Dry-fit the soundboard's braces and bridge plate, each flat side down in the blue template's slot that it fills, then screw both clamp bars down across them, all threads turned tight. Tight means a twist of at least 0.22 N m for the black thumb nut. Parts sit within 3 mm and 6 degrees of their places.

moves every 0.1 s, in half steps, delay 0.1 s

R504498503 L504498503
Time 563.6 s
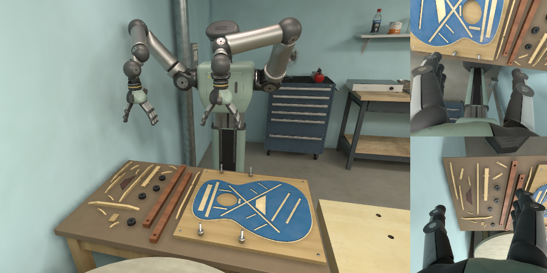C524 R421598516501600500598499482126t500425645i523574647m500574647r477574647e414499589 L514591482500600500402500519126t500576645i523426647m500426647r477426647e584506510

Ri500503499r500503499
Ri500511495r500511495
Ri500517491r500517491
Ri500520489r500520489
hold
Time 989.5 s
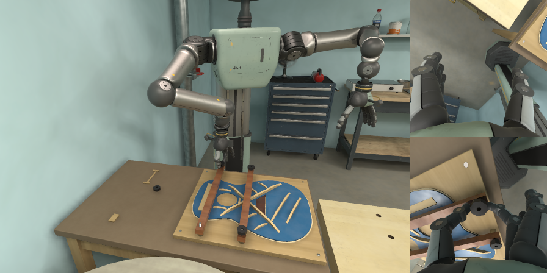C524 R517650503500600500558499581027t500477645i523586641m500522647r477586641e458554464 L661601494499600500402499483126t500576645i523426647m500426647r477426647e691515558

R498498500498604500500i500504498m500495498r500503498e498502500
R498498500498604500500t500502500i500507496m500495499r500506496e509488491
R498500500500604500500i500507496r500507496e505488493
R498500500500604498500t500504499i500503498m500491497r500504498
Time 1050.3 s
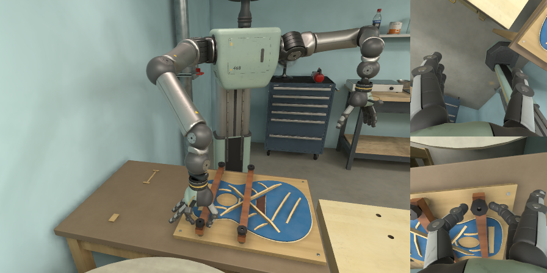C524 R494651405500600500401500515039t500471645i523595635m500527647r477602629e462533457 L661601494499600500402499483126t500576645i523426647m500426647r477426647e691515558

R498498502500480500500
hold
hold
R497500504t500501500i500507494m500497499
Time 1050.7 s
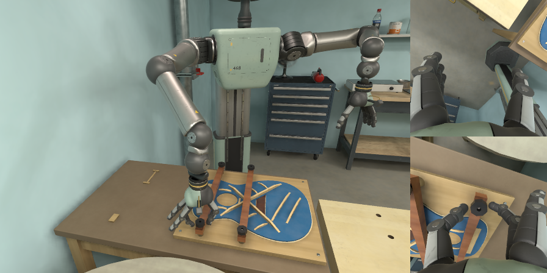C524 R494651405500600499401500488039t500471645i523595635m500527647r477602629e462533457 L661601494499600500402499483126t500576645i523426647m500426647r477426647e691515558

R497500506502502500500t500505500m500494499
R497500504502506500500
R498500502500510500500
R498500502500516500500t500501500
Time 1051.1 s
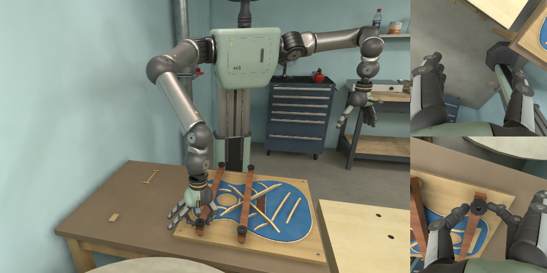C524 R494651405500600500400500491031t500474645i523600632m500523646r477602629e462533457 L661601494499600500402499483126t500576645i523426647m500426647r477426647e691515558

R499498504500526500500t500507498i500501499m500488496r500497503
R498498502500556500500t500514495i500497502m500477491r500494505
R498500502500586500500t500518493i500494505m500473488
R498498502500600500500t500516494i500493505m500476490r500494505
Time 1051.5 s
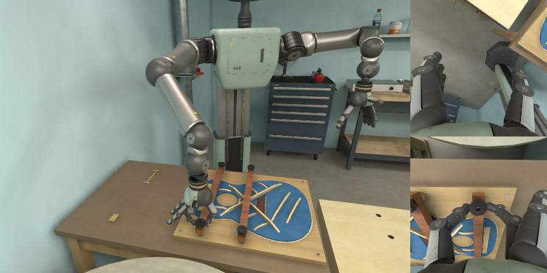C524 R494651405500600500402500522026t500476644i523597634m500520646r477599632e461535457 L661601494499600500402499483126t500576645i523426647m500426647r477426647e691515558

R498498502498606500500t500515495i500495504r500494505
R498498502498606500500t500514496i500496503m500478492r500493505
R498498502500604500500i500495503m500479492
R498498502500606498500t500513496i500497502m500480493r500495503
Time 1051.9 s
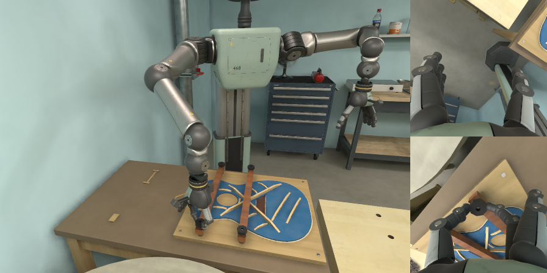C524 R494651405500600500446500584026t500476644i523591639m500520646r477592638e459540459 L661601494499600500402499483126t500576645i523426647m500426647r477426647e691515558

R498498502500604500500m500481493r500494503
R498498502500606500500t500511497i500497501m500482494r500494504
R498498502500604500500i500498501m500483494r500494504
R496498502500606500500t500510497i500498501m500484495r500494503
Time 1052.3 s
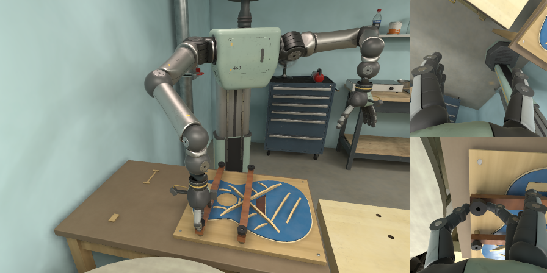C524 R494651405500600500530500595026t500476644i523586641m500520646r477585642e458546461 L661601494499600500402499483126t500576645i523426647m500426647r477426647e691515558

R496498502500604500500t500509497i500496502m500485495r500498501
R496498502500604500500m500486495
R498498502500604500500t500508498m500487496r500499500
R498498502500602500500t500507498i500496502r500499500
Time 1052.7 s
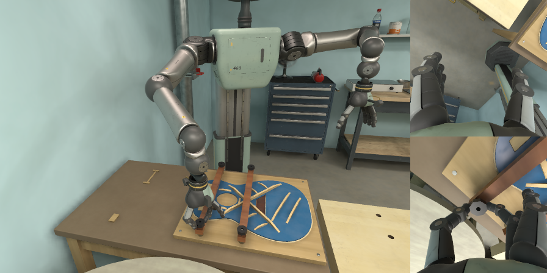C524 R494651405500600500584499554026t500476644i523583643m500521646r477582644e458549462 L661601494499600500402499483126t500576645i523426647m500426647r477426647e691515558

R496498502500602500500m500488496
R496498502500606500500i500497501r500498501
R498498502500606500500t500506498m500489496r500497501
R499498504500604500500i500498501
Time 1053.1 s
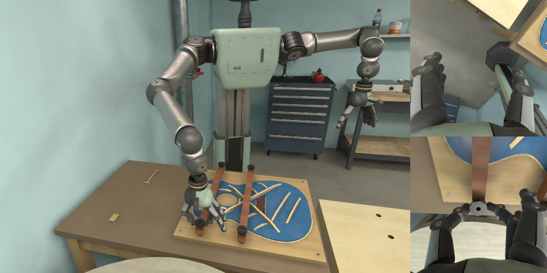C524 R494651405501600500595499470027t500476644i523579645m500521646r477579645e458555464 L661601494499600500402499483126t500576645i523426647m500426647r477426647e691515558

R499498504500604500500e504510503
R499498504500604500500t500507498m500488496
R499498504500604500500m500487496
R499498504500602500500t500508498m500486496e506506499
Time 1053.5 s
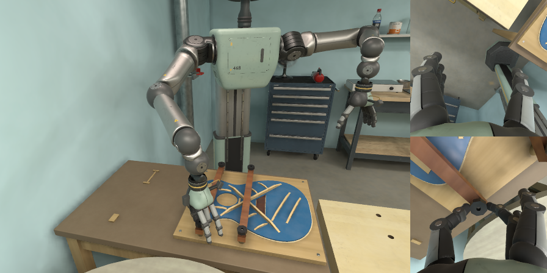C524 R494651405501600500547499411027t500476644i523578645m500521646r477577645e458557465 L661601494499600500402499483126t500576645i523426647m500426647r477426647e691515558

R499500504500604500500
R499500504500604500500t500507498e506498497
R499500506500602500500
R499500506500606500500t500506498m500488496
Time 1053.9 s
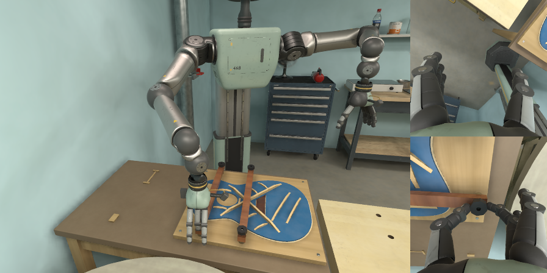C524 R494651405501600499481500402027t500477644i523578645m500521646r477577645e458558465 L661601494499600500402499483126t500576645i523426647m500426647r477426647e691515558

R499500506502598500500t500505499m500489497
R499500506502560500500t500504499m500490497
R499500506500522500500
hold
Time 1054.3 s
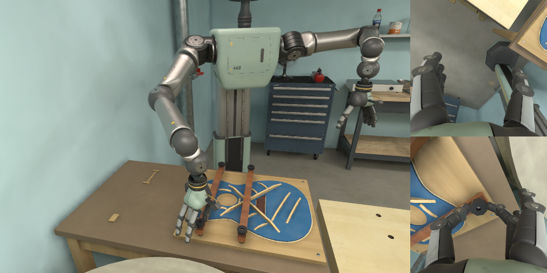C524 R494651405501600500431500428027t500477645i523578645m500522646r477577645e458560466 L661601494499600500402499483126t500576645i523426647m500426647r477426647e691515558

Rm500490497
Rt500503499m500493498
R500500504500496500500t500501500m500497500
R500498502500492500500t500499500m500501500
R500498502500484500500
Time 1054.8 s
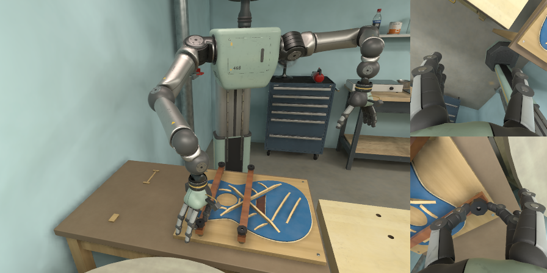C524 R494651405500600499431500427028t500476645i523578645m500522647r477577645e458560467 L661601494499600500402499483126t500576645i523426647m500426647r477426647e691515558

R500498502500470500500t500499500m500501500
R500498500500440500500t500498500e503484492
R500498500500412500500t500496500m500503500
R500496500500400500500m500504500
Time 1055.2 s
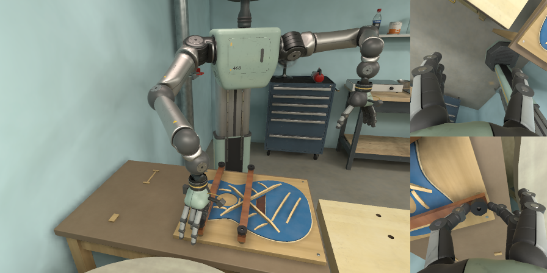C524 R494651405500600499459500409031t500475645i523578645m500524647r477577645e458559466 L661601494499600500402499483126t500576645i523426647m500426647r477426647e691515558

R498496500500396500500t500497500
R498496500500396498500i500508496r500508496
R498498502500396498500i500514492r500514492
R496498502500396500500i500514492r500514492
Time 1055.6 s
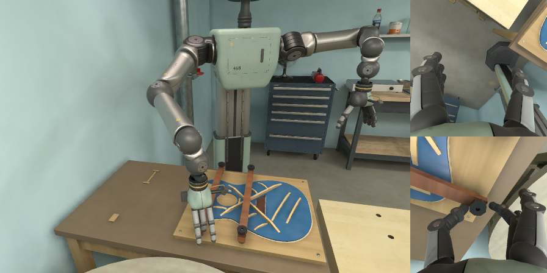C524 R494651404501600500535500406038t500472645i523581644m500528647r477581644e458555464 L661601494499600500402499483126t500576645i523426647m500426647r477426647e691515558

R496498502498396500500i500513491r500513491e506480487
R498498502500398500500i500512491r500510493
R498498502500394500500i500510492r500508494
R498498502500396500500
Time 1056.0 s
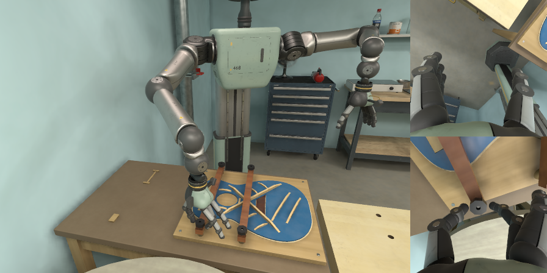C524 R494651404501600500591499458039t500471645i523597634m500528647r477596634e458551463 L661601494499600500402499483126t500576645i523426647m500426647r477426647e691515558

R498498502500394500500r500504497
R498498500498394500500r500503498
R498500502498394500500i500501499e509480489
R498498502500396500500r500502498
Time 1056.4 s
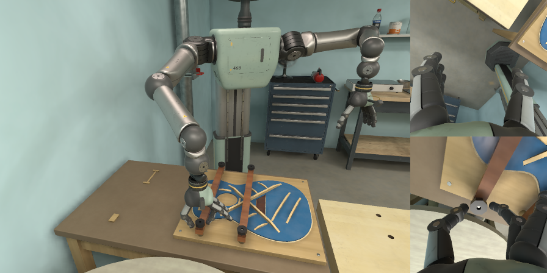C524 R494651404500600500594500535039t500471645i523602630m500528647r477601630e458548461 L661601494499600500402499483126t500576645i523426647m500426647r477426647e691515558

R498498502500396500500
R499500504500396500500r500501499
R498498502500394500500
R500498502500394500500
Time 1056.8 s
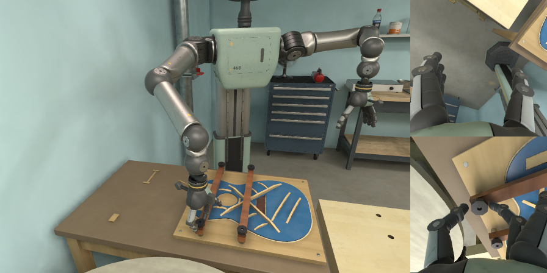C524 R494651405500600500542500591039t500471645i523602629m500528647r477602629e459543460 L661601494499600500402499483126t500576645i523426647m500426647r477426647e691515558

R500498502498396500500e513476488
R498498502498398500500
R498498502500396500500
R498498502500396500500
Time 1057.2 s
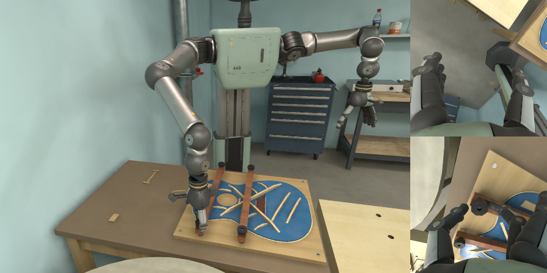C524 R494651405500600500466500594039t500471645i523602629m500528647r477602629e460538458 L661601494499600500402499483126t500576645i523426647m500426647r477426647e691515558

R498498502500394500500
R498498502500398500500
R500498502498396500500e506496497
R500498502498394500500
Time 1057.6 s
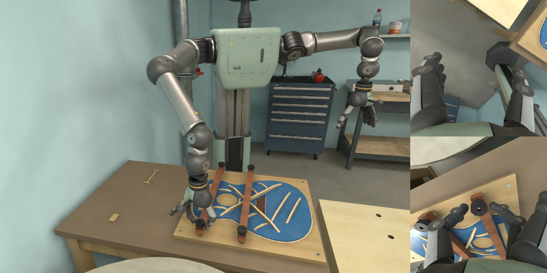C524 R494651405500600500409500542039t500471645i523602629m500528647r477602629e462533457 L661601494499600500402499483126t500576645i523426647m500426647r477426647e691515558

R497500504500402502500e506504499
R498498502500438500500
R496500502500480500500
hold
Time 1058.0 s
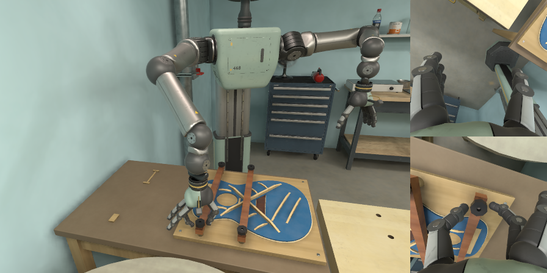C524 R494651405500600499401500487039t500471645i523602629m500528647r477602629e462533457 L661601494499600500402499483126t500576645i523426647m500426647r477426647e691515558

hold
R499498504t500503500m500496500
R499500506500502500500t500505500m500495500
R499500504500506500500m500495500
R499500504500510500500t500502500m500496499
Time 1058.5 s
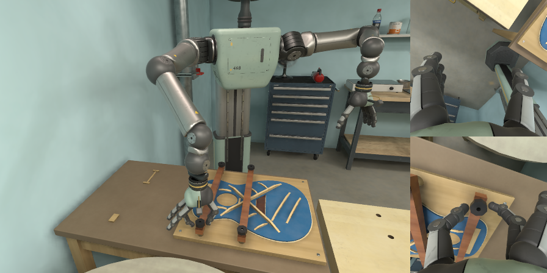C524 R494651405500600499401500487034t500473645i523602629m500525647r477602629e462533457 L661601494499600500402499483126t500576645i523426647m500426647r477426647e691515558

R498498502500514500500t500509498i500497503m500486496r500497503
R498498502500526498500t500501500i500501500m500498500r500500501
R498498502500556498500t500507498i500498502m500490497r500497502
R498498502500586500500t500512496i500495504m500482493r500494505
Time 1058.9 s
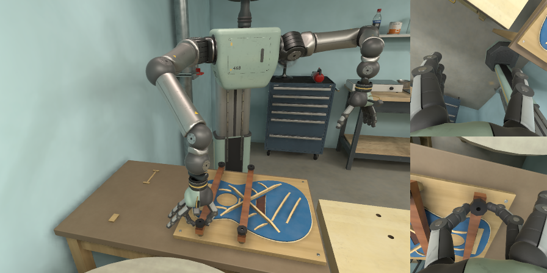C524 R494652405501600500400501505028t500476645i523602630m500522647r477602630e461535458 L661601494499600500402499483126t500576645i523426647m500426647r477426647e691515558

R498500502500602500500t500512496i500492507m500482493r500492507
R498498502500604500500t500510497i500493506m500484495r500494505
R498498502500604500500i500495504m500486496r500496503
R498498502500604500500t500509497i500496503m500487496r500496503
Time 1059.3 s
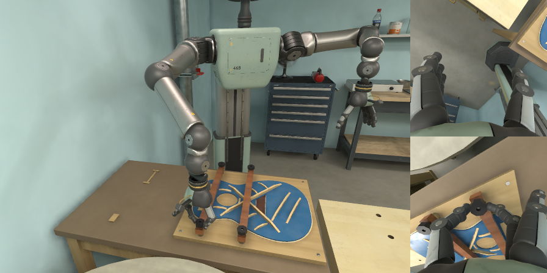C524 R494652405500600500430500572026t500477644i523593637m500521646r477593637e459540459 L661601494499600500402499483126t500576645i523426647m500426647r477426647e691515558

R498498502500606500500t500508498i500497502m500488497
R498498502500606500500t500507498m500489497
R496498502500604500500
R499498504500604500500t500506498i500499501m500490497r500499501
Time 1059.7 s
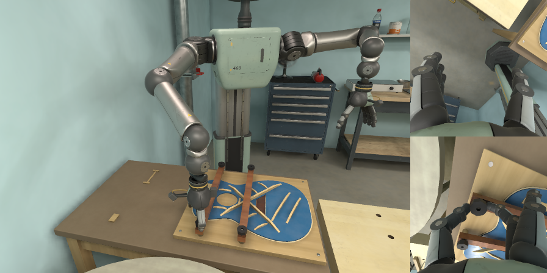C524 R494651405500600500501500600027t500477645i523589640m500521646r477590639e459545461 L661601494499600500402499483126t500576645i523426647m500426647r477426647e691515558

R498498502500606500500t500505499m500491498
R498498502500606500500m500492498r500500499
R498498502500604500500t500505499i500501499m500493498r500502499
R498498502500606500500t500504499i500503498r500501499
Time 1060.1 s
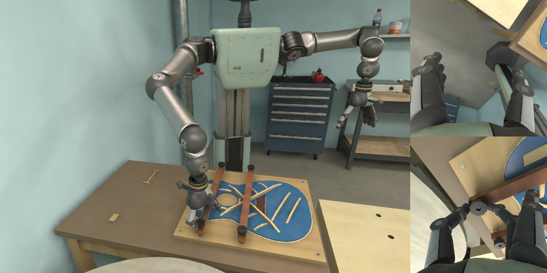C524 R494651405500600501564499577027t500476645i523588641m500521647r477589640e458549462 L661601494499600500402499483126t500576645i523426647m500426647r477426647e691515558

R498498502500606500500i500505496m500495498r500499501
R499498504500604500500t500503499i500506495m500496499r500501499
R499498504498606500500t500502499i500506495
R499498504500606500500t500503499i500507495m500495499r500504497
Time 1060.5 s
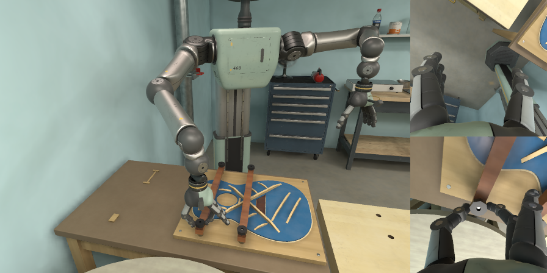C524 R494651405501600500600499499028t500476645i523589640m500522647r477589640e458554464 L661601494499600500402499483126t500576645i523426647m500426647r477426647e691515558

R498498502500604500500t500504499i500506496m500493498r500501499
R498498502500604500500t500505499i500504497m500492498r500498501e508510501
R499498504500602500500i500501499
R499500504500602500500r500496502
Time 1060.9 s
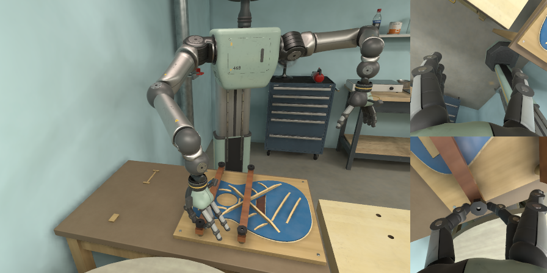C524 R494651405501600500576499435028t500476645i523594637m500522647r477591638e458556465 L661601494499600500402499483126t500576645i523426647m500426647r477426647e691515558

R500500502500606500500t500504499i500498501m500493498r500496502e508508501
R500500504500604500500t500503499m500494498r500498501
R499500504500604500500t500502499i500498501m500495498r500501499e506504499
R499500504500604500500i500498501m500495499r500504498e504500498
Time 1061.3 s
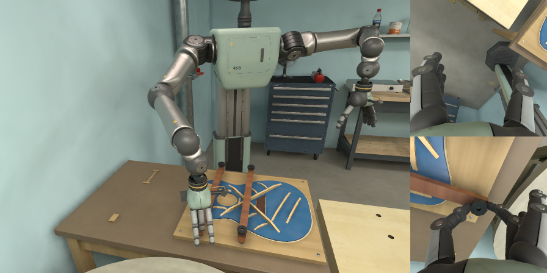C524 R494651405501600500499500400028t500477645i523592638m500523647r477587640e458559466 L661601494499600500402499483126t500576645i523426647m500426647r477426647e691515558

R499500504500604500500t500503499i500499500m500492498
R499500504500598500500t500506499i500497502m500488497r500501500
R499500504500564500500t500508498i500494504m500485495r500494503
Ri500493504r500493504
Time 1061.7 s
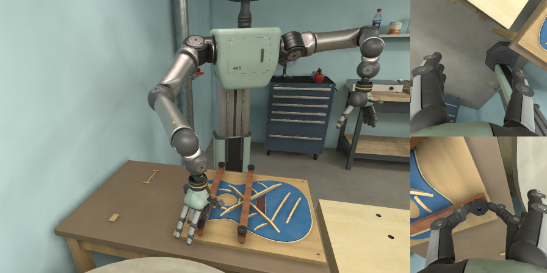C524 R494651405501600499437500422027t500477645i523590638m500522647r477590639e458560466 L661601494499600500402499483126t500576645i523426647m500426647r477426647e691515558

Rt500506498i500493504m500487496r500493504
Rt500505499i500495503m500489497r500493503
Rt500504499m500492498r500496502
Rt500501500i500501500m500497500r500501499
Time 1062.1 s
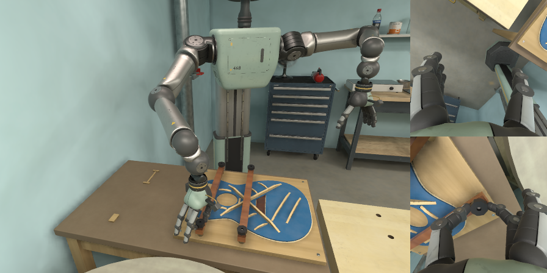C524 R494652405501600499430500429027t500478645i523583643m500522646r477583643e458560466 L661601494499600500402499483126t500576645i523426647m500426647r477426647e691515558

R498498502500494500500t500499500i500503498m500500499r500505498
R498498502500484500500m500501500
R498498500500470500500t500499500
R498498500500440500500t500499500m500501500
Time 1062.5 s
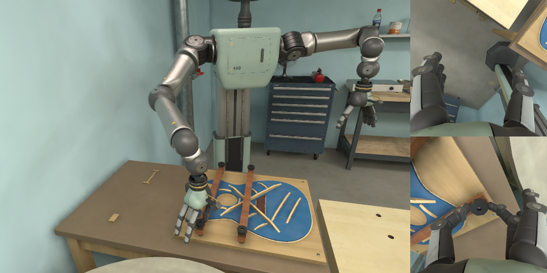C524 R494651405500600500434500425029t500476645i523584642m500524646r477585642e458560466 L661601494499600500402499483126t500576645i523426647m500426647r477426647e691515558

R500498500500412500500t500497500m500503500
R498496500500400500500t500495500e503478490
R498496500500396500500m500503500
R498496500500394498500m500501500
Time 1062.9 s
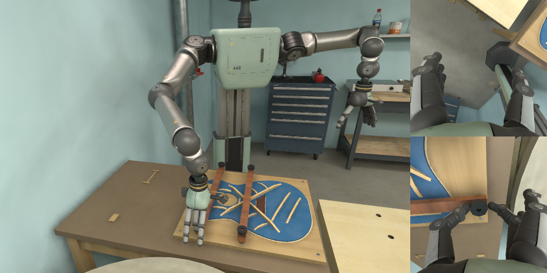C524 R494651405500600500485500401034t500474645i523585642m500526647r477585642e459557465 L661601494499600500402499483126t500576645i523426647m500426647r477426647e691515558

R500498502500394498500i500508495r500508495
R498498502500394500500i500512492r500512492
R498498502498394500500i500513491r500512491
R498498502500394500500i500510493r500510492e505478491
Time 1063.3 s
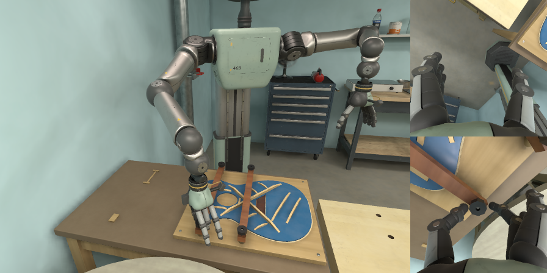C524 R494651404501600500560500420038t500471645i523590638m500527647r477591638e458554464 L661601494499600500402499483126t500576645i523426647m500426647r477426647e691515558

R496498502500398500500i500507494r500507494
R498498502500396500500i500505496r500505496
R498498502500396500500
R498498502500394500500r500502499
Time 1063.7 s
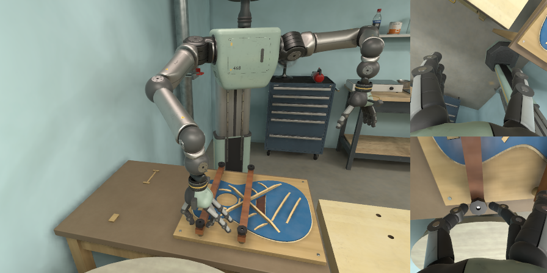C524 R494651405501600500599499485038t500471645i523601631m500527647r477601630e458550462 L661601494499600500402499483126t500576645i523426647m500426647r477426647e691515558

R498500502500396500500
R498498502500396500500e511478491
R498498502500394500500
R498498502498396500500
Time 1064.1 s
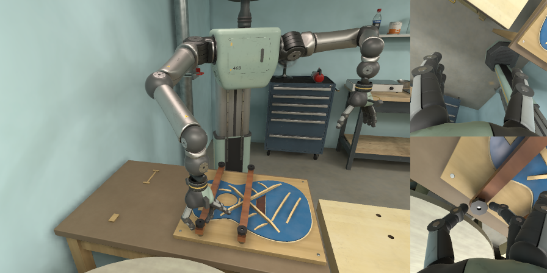C524 R494652405500600500580499560038t500471645i523603629m500527647r477603629e459546461 L661601494499600500402499483126t500576645i523426647m500426647r477426647e691515558

R498500502498396500500
R498498502500396500500
R498498502500394500500
R498498502500394500500e515472490
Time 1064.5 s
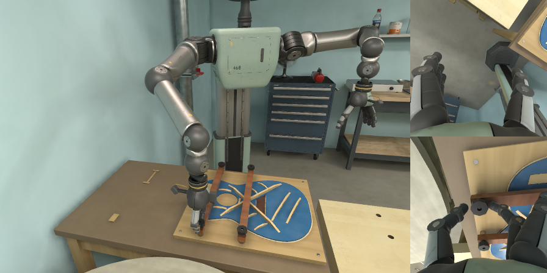C524 R494652405500600500516500599038t500471645i523603629m500527647r477603629e459541459 L661601494499600500402499483126t500576645i523426647m500426647r477426647e691515558

R500498502500394500500
R500498502498396500500
R498498502498396500500
R498498502500396500500
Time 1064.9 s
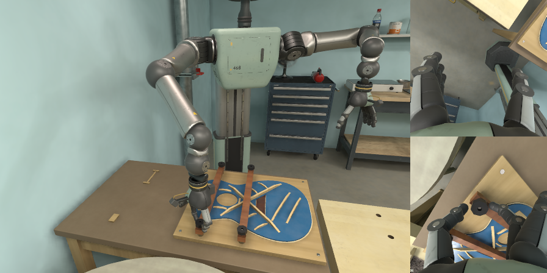C524 R494652405500600499433501574038t500471645i523603629m500527647r477603629e462534457 L661601494499600500402499483126t500576645i523426647m500426647r477426647e691515558

R498498502500396500500e509496495
R498498502500398500500e502508500
R498498502500404502500e504508501
R498498502500440500500
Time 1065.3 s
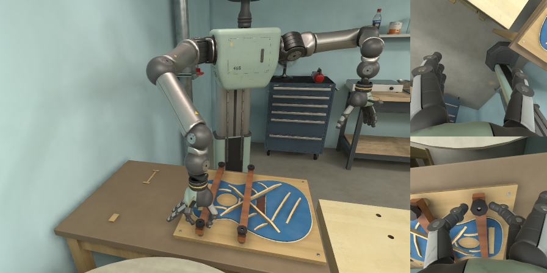C524 R494652405501600500401501515038t500471645i523603629m500527647r477603629e462534457 L661601494499600500402499483126t500576645i523426647m500426647r477426647e691515558

R498500502500478500500
hold
hold
hold
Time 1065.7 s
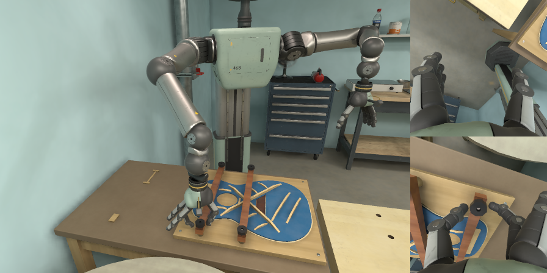C524 R494652405500600500401500488038t500471645i523603629m500527647r477603629e462534457 L661601494499600500402499483126t500576645i523426647m500426647r477426647e691515558

hold
R499498504500502500500t500504500m500496500
R499498506500504498500t500505500m500495500
R499498504500506498500t500505500m500495500
R498500502500508500500t500505500m500495500
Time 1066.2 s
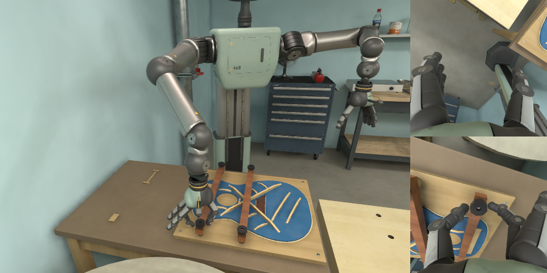C524 R494652405500600500401500489034t500473645i523603629m500525647r477603629e462534457 L661601494499600500402499483126t500576645i523426647m500426647r477426647e691515558

R498500502500514500500t500505500m500495500
R498500502500526500500t500501500m500498500
R499500504500556500500t500512495i500498502m500480492r500498502
R499500504500584500500t500525489i500495504m500463480r500495504
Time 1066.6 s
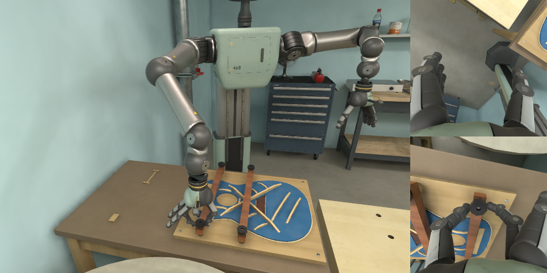C524 R494652405500600500400500501028t500476645i523603629m500522647r477603629e462534457 L661601494499600500402499483126t500576645i523426647m500426647r477426647e691515558

R499500504500596500500t500533483i500493506m500453469r500494505
R499498504500600500500i500494505m500454471r500494505
R499498504500600500500i500494505m500454471r500494505
R498498502500600500500i500494505r500494505
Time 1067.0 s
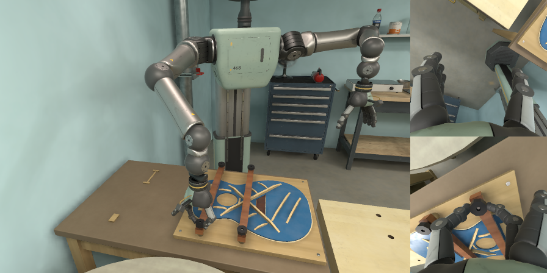C524 R494652405500600500423500564024t500478644i523597634m500520646r477597634e460539459 L661601494499600500402499483126t500576645i523426647m500426647r477426647e691515558

R498498502500600500500i500493505r500493505
R498498502500602500500
R498498502500602500500
R499498504500602500500i500497502r500497502
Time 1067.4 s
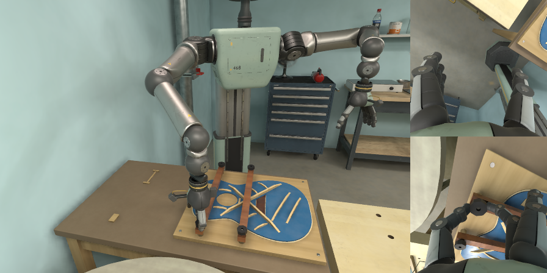C524 R494652405500600500497500600024t500478644i523590640m500520646r477589640e459545461 L661601494499600500402499483126t500576645i523426647m500426647r477426647e691515558

R499498504500600500500
R498498502500600500500r500497502
R499496504500602500500
R499496504500602500500
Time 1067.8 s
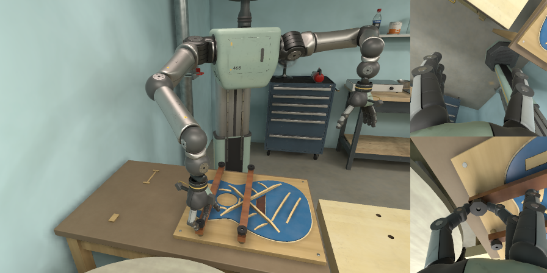C524 R494652405500600501558499581024t500478644i523587641m500520646r477587641e459549462 L661601494499600500402499483126t500576645i523426647m500426647r477426647e691515558

R498496502500600500500
R499496504498600500500
R499496504498600500500
R498496502500602500500
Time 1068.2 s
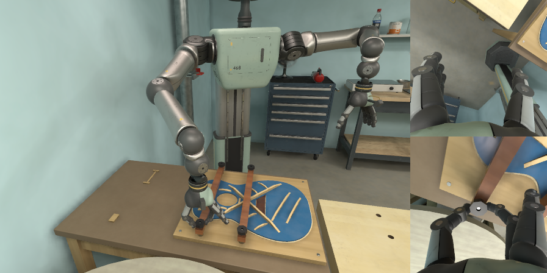C524 R494652405500600500600500510024t500478644i523587641m500520646r477586642e458554464 L661601494499600500402499483126t500576645i523426647m500426647r477426647e691515558

R498496502500602500500e508510499
R499496504500598500500
R499496504500586500500
R500496504500574500500
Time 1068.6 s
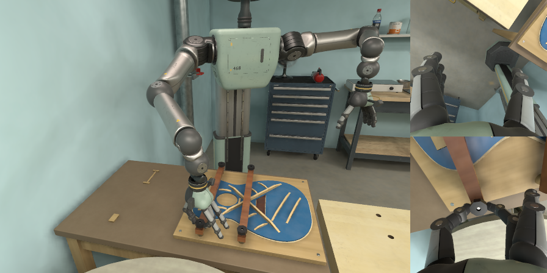C524 R494652405501600500581499441024t500478644i523587641m500520646r477586642e458556465 L661601494499600500402499483126t500576645i523426647m500426647r477426647e691515558

R500496504500558500500
R500496504500544500500
R501496504500528500500
hold
